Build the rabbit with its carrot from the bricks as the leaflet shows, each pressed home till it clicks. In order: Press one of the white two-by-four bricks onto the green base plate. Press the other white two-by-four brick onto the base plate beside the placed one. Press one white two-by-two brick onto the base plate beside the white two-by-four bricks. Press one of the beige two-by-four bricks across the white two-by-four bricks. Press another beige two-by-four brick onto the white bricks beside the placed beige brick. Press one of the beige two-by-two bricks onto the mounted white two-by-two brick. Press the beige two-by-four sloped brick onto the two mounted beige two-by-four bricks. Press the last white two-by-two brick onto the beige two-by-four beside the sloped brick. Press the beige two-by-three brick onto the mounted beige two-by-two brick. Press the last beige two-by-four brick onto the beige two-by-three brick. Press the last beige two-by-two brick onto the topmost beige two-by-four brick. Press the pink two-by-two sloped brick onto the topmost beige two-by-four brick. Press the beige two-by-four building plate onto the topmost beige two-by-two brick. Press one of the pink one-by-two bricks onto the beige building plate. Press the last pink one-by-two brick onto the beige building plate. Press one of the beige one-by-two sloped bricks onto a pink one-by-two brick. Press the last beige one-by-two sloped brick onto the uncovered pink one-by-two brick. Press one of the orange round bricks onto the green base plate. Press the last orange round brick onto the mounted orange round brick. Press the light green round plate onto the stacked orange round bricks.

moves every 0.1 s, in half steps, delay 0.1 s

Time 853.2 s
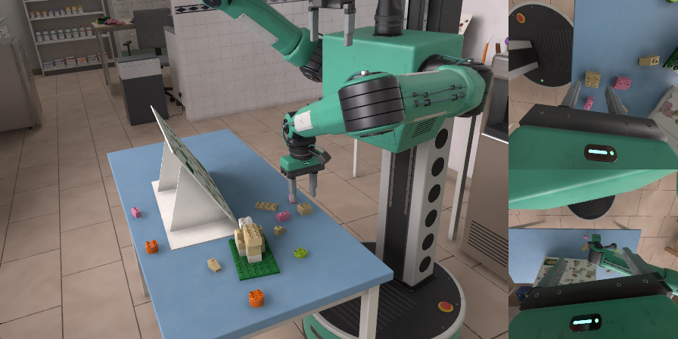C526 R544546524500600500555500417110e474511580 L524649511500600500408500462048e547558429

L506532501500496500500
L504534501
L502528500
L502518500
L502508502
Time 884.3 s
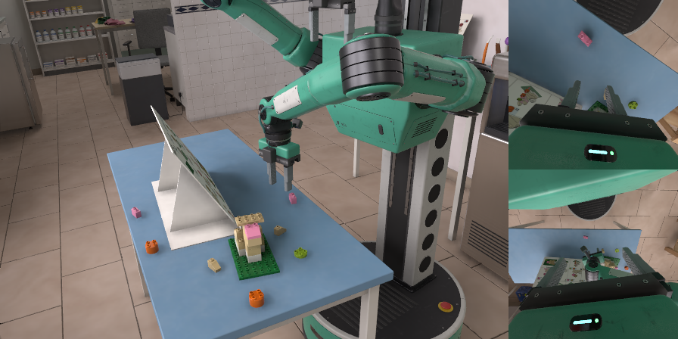C526 R544546524500600500555500417110e474511580 L511638513500600500558500418049e545543437

L540530581500560500500e451526555
L531532561500550500500e461530543
L520534540502538500500e473526528
L509528518502524500500
L503518505500512500500
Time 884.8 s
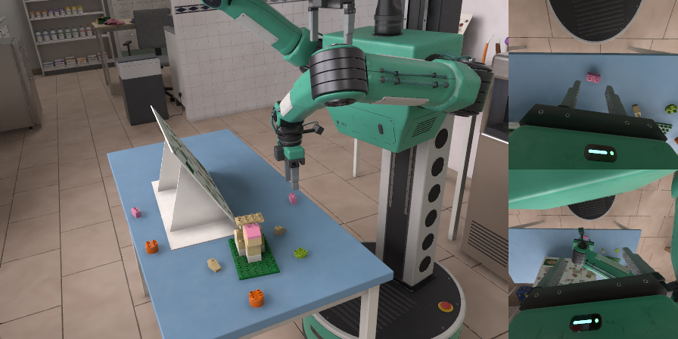C526 R544546524500600500555500417110e474511580 L518647527500600500520500402049e535549448

L502508500500504500500
hold
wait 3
L502498498
hold
L500500498
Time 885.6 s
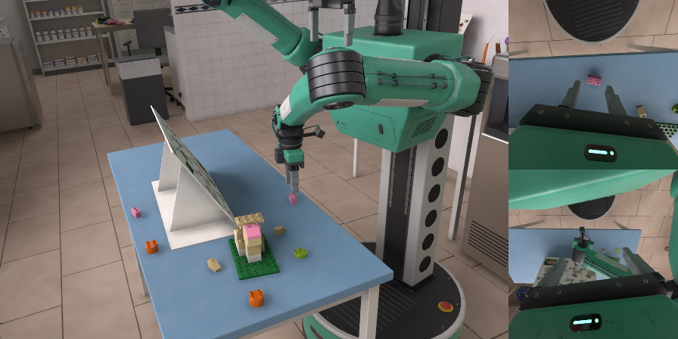C526 R544546524500600500555500417110e474511580 L518648527500600500518500402049e535550448

hold
hold
L502498500
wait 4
L502512500
L504524501500502500500
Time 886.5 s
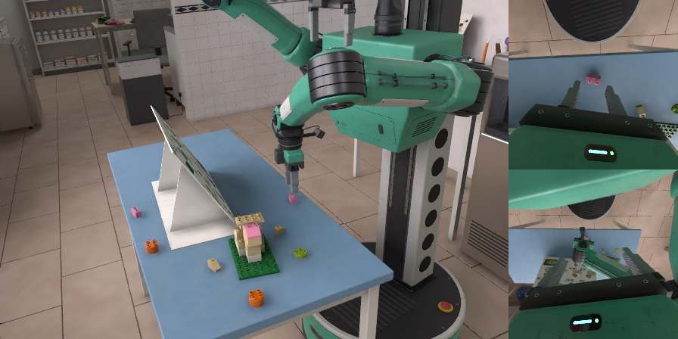C526 R544546524500600500555500417110e474511580 L518649527500600500518500402049e535551448

L504532501
L502534498
L502528500
L502518500
L502510500
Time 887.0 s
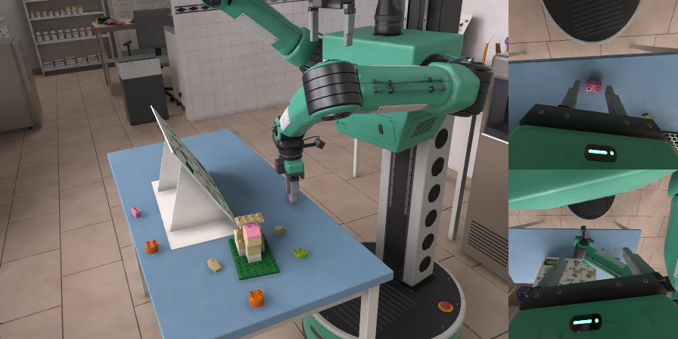C526 R544546524500600500555500417110e474511580 L518657527500600500517500402049e533556449

hold
hold
L502498500500500500460
L502498500500500500460
L502498500500500500460
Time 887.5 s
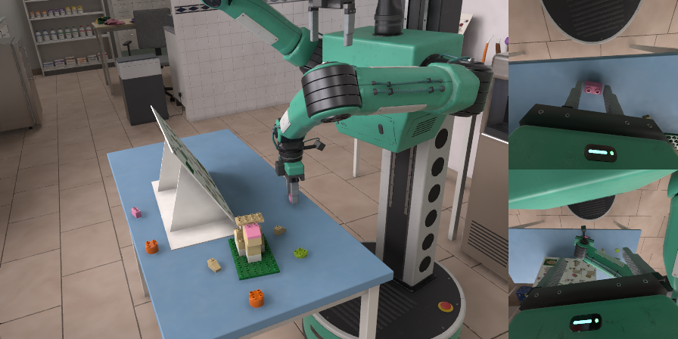C526 R544546524500600500555500417110e474511580 L518658527500600500517500402030e533556449

hold
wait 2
L502482500
L500464498e509474495
L499448496
L497438491
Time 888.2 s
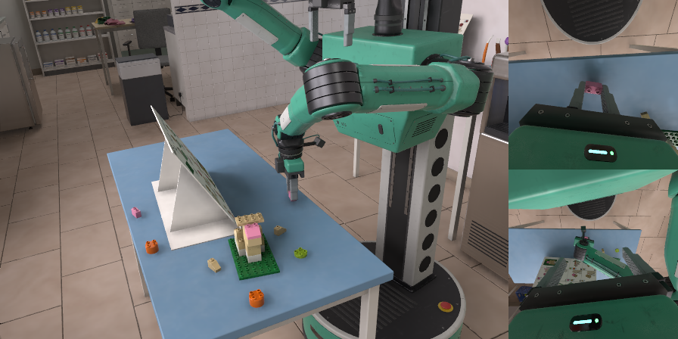C526 R544546524501600500555500417110e474511580 L518653527500600500517500402030e535552448

L485436467500498500500
L467442440
L453450414500498500500
L446456401500498500500e556482438
L445456396500498500500e555484446
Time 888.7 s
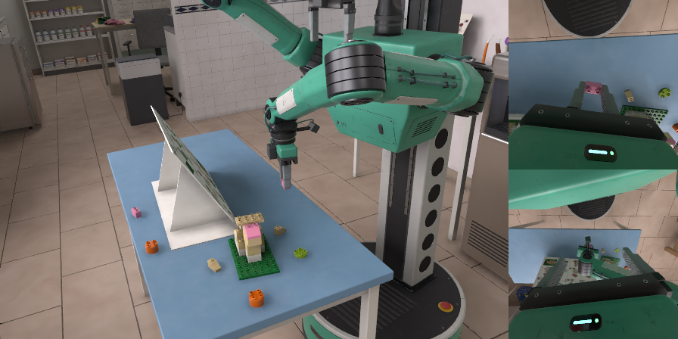C526 R544546524501600500555500417110e474511580 L510638512500600500519500402030e547544434

L445454398
L444448400498498500500
L446444401
L446444401498498502500e536490473
L446448401500498502500e532490479
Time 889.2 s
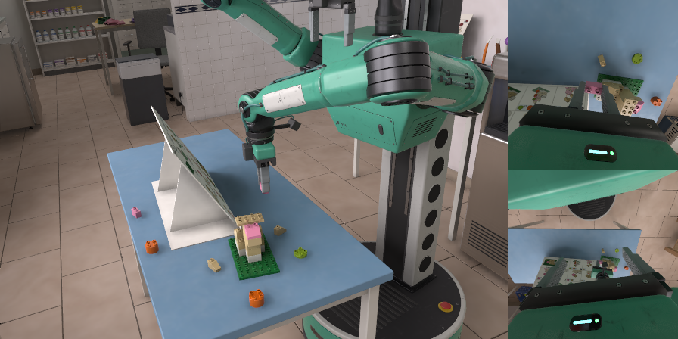C526 R544546523500600500555500417110e474511580 L493623482500600500520500402030e559542423

L447462407500498500500
L454480416498498500500
L466502434
L476518456500498502500
L489520478
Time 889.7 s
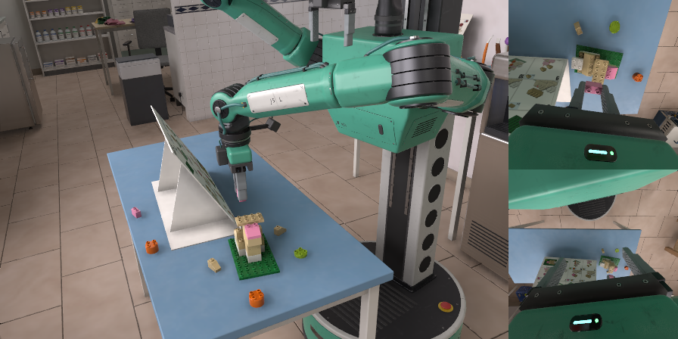C526 R544546523500600500555500417110e474511580 L483619463500600500521500402030e562545420

L497516495
L500508502
hold
L502498502
hold
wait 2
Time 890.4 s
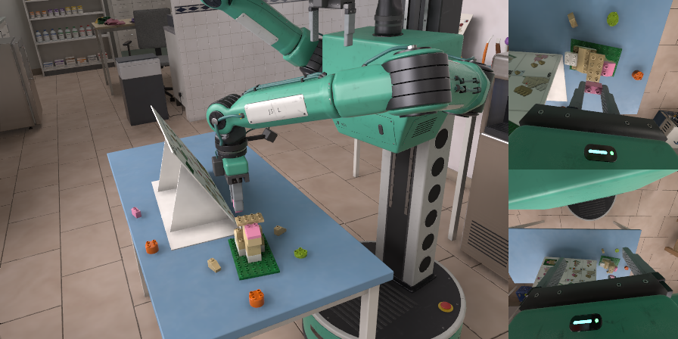C526 R544546523500600500555500417110e474511580 L482622462500600500522500402030e562546420

hold
L502498502
hold
hold
L502498502
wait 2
L504510503
L507522505e496506501
L506526503
L502522502
L498518500
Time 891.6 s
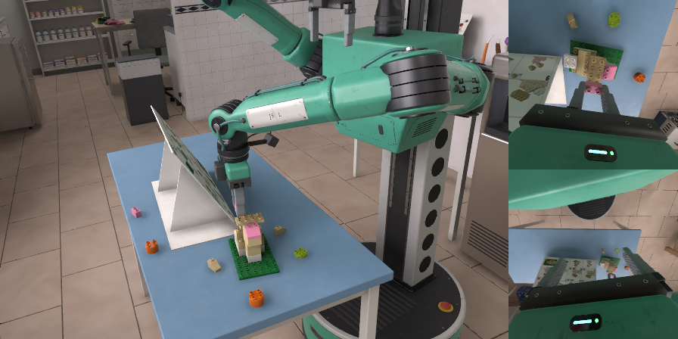C526 R544546523500600500555500417110e474511580 L482627462500600500522500402030e561548420

L498512500
L498506500
hold
hold
hold
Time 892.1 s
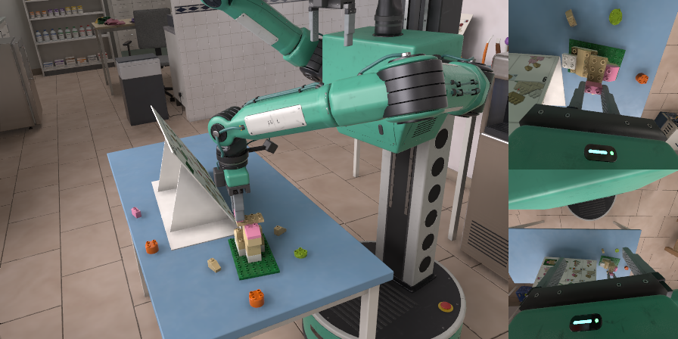C526 R544546523500600500555500417110e474511580 L482629462500600500522500402030e560549420

hold
L502498500
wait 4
L502498500
hold
L504498503
L501498504
hold
L500500502
L502502500
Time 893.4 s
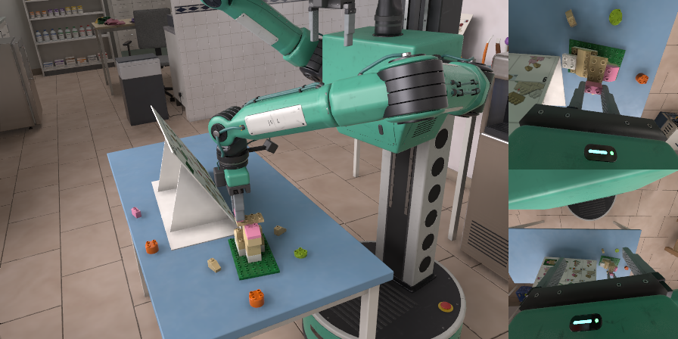C526 R544546524500600500555500417110e474511580 L482629462500600500522500402030e561549420

L502504500
L502508500
L502510500
L502514500
hold
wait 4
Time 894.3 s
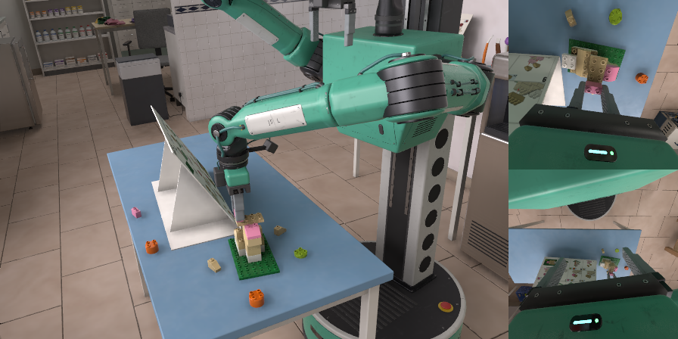C526 R544546524500600500555500417110e474511580 L482629462500600500522500402030e560549420

L502504500500500500500
L502496502
L502494500
hold
L502498500
hold
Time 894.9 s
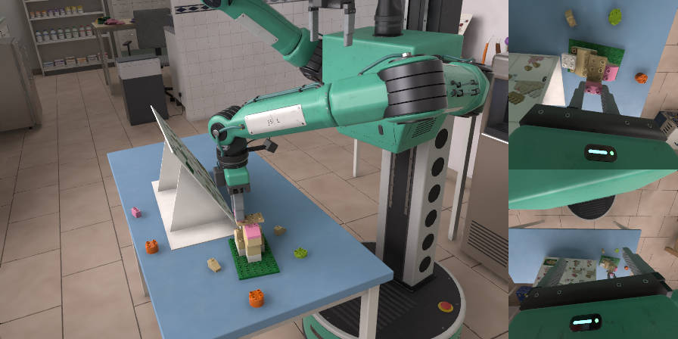C526 R544546523500600500555500417110e474511580 L482629462500600500522500402030e561549420

L502502500
L504500501
hold
L501498504
hold
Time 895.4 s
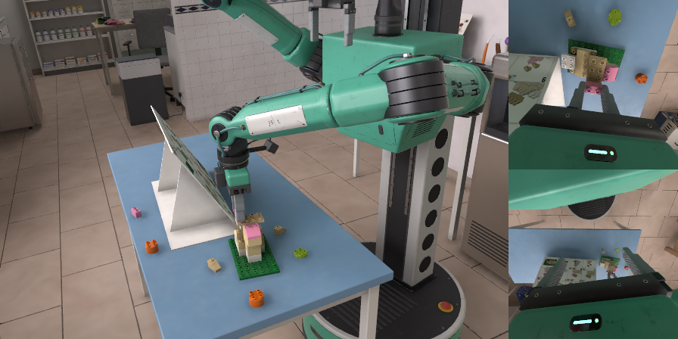C526 R544546523500600500555500417110e474511580 L482629462500600500522500402030e561549420

L497500504
L498500500
L500500498
hold
L502502500
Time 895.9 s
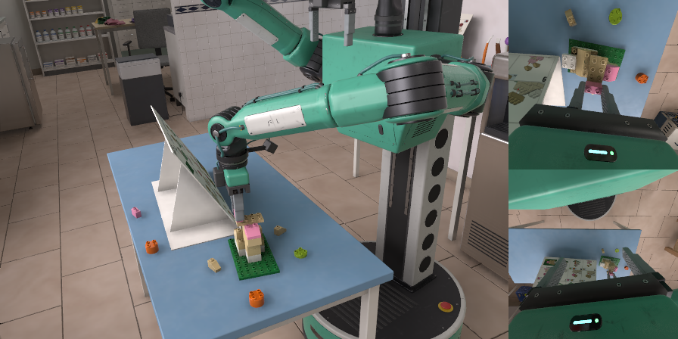C526 R544546523500600500555500417110e474511580 L482629462500600500522500402030e560549420

L502506500
L502510500
L502512500
L502514500
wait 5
L502504502
L502496502e497494504
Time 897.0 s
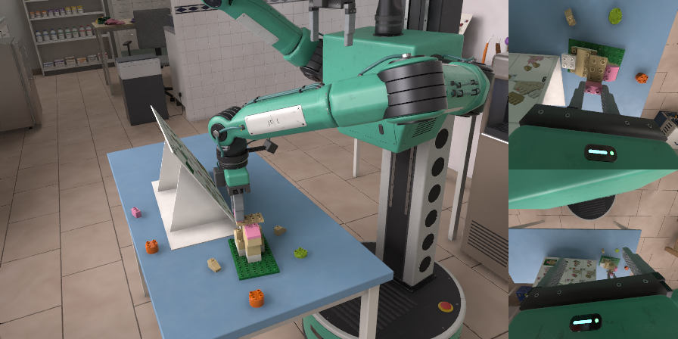C526 R544546524500600500555500417110e474511580 L482629462500600499522500402030e560549420

L502494502
L502494500
L504498501
L502500500
L502502502
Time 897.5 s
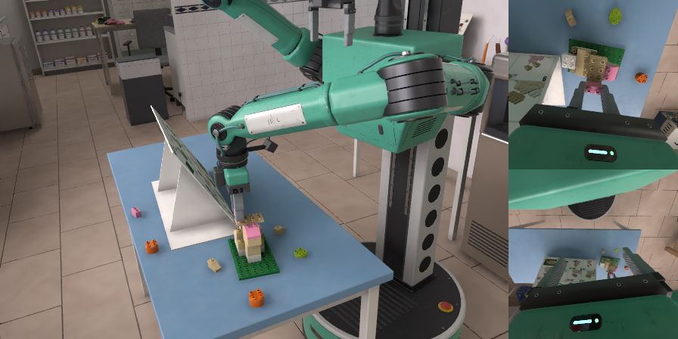C526 R544546523500600500555500417110e474511580 L482629462500600500522500402030e561548420

L501502504
L499500504
L498498500
L501500496
L503500496
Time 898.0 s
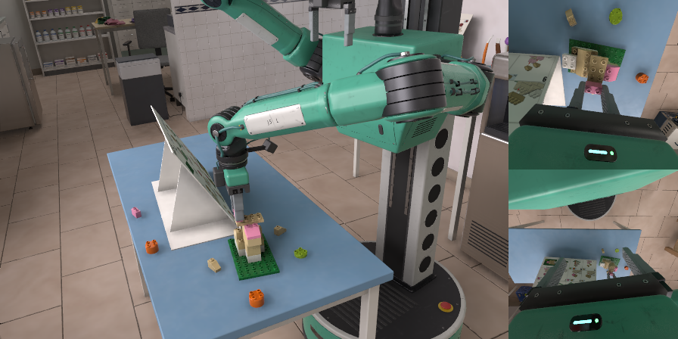C526 R544546524500600500555500417110e474511580 L481629462500600500522500402030e560549420

L506500499
L506500503
hold
L499500504
L500504502
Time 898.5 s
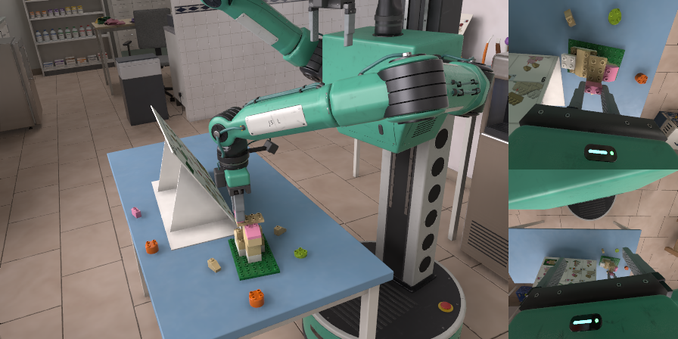C526 R544546523500600500555500417110e474511580 L482629462500600500522500402030e561549420

L500508502
L500510502
L502510502
L502508500
hold
hold
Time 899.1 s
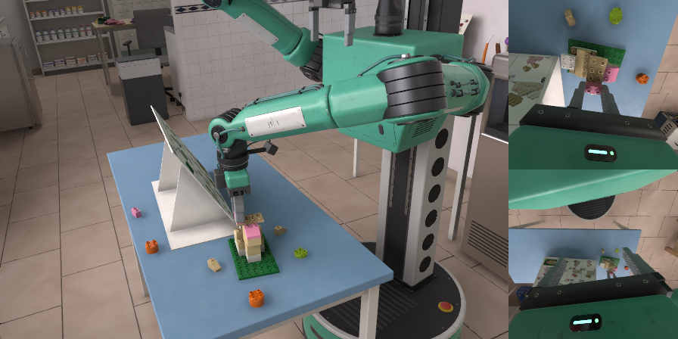C526 R544546524500600500555500417110e474511580 L482630462500600500522500402030e560549420

hold
hold
L502504500
L502498500498500500511
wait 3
L502494502
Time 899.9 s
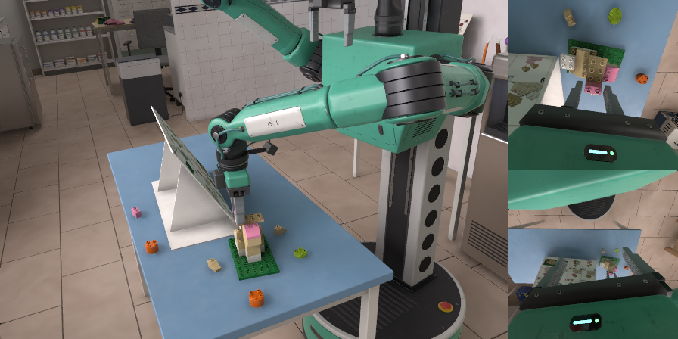C526 R544546523500600500555500417110e474511580 L482630462500600499522499402041e560549420

L500482502
L500466502502500500500
L500446500502498500500e508478501
L502432500500494500507e509466505
L502414500500490500500e511458508
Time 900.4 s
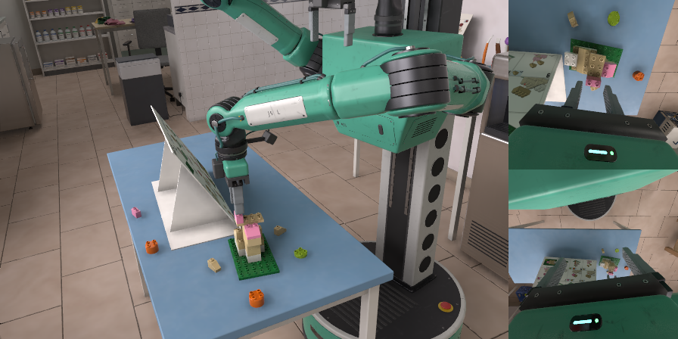C526 R544546523500600500555500417110e474511580 L482620462500600500524500403043e562544420

L500400498500486500500e515454508
L501386494500484500500e517450511
L501378494500484500500e516448515
L501382494500484500500
L501394496498484500500
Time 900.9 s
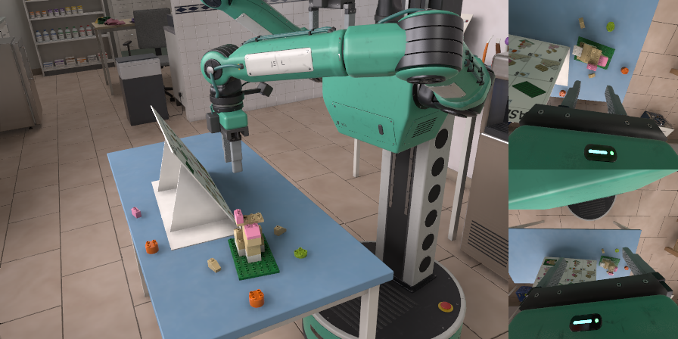C526 R544546523500600500555500417110e474511580 L482590460499600500537500407048e567530423

L501416496498486500500
L500434498500490500500
L502458498500494500500e502482510
L502474498500496500500
hold
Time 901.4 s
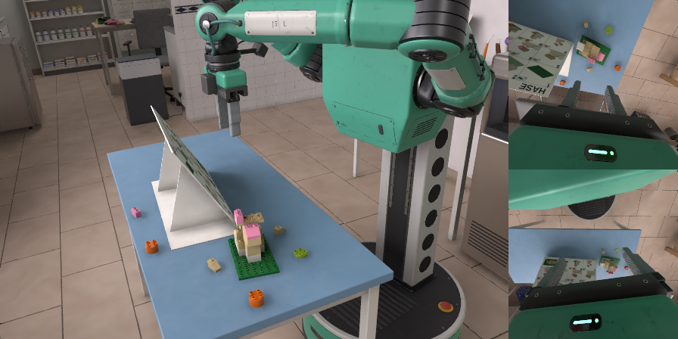C526 R544546523500600500555500417110e474511580 L482575459500600500545500411048e569524426

L502496502
hold
hold
B502499497
B509497486
B519494471
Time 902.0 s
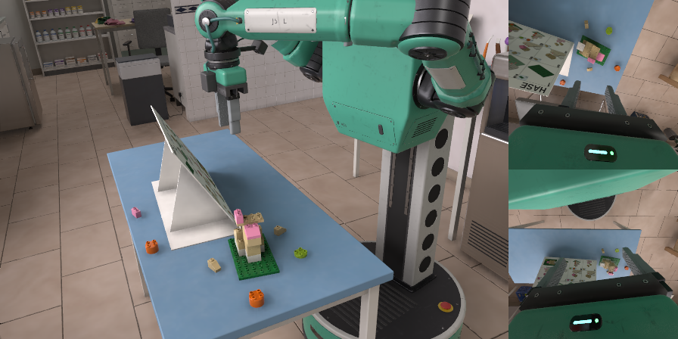C526 R543546524500600500555500416110e473511581 L481575460500600500544500410048e565524426

R493500503500500500500 B529491456
B537488444
B543486435
B546484429
B547483427
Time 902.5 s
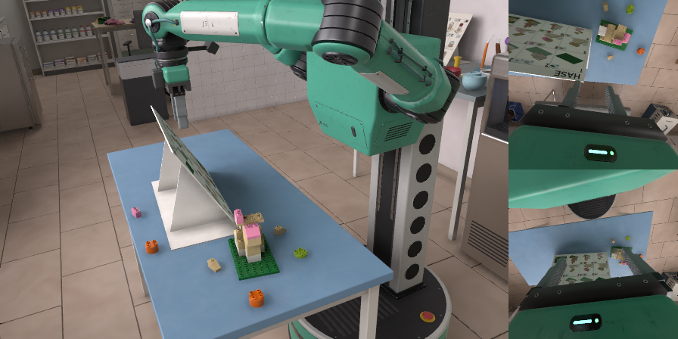C526 R518546530500600500538500407110e460511603 L445575480500600500526500404048e518524432

B546483428
B543485433
B538487441
B530490453
B521493467
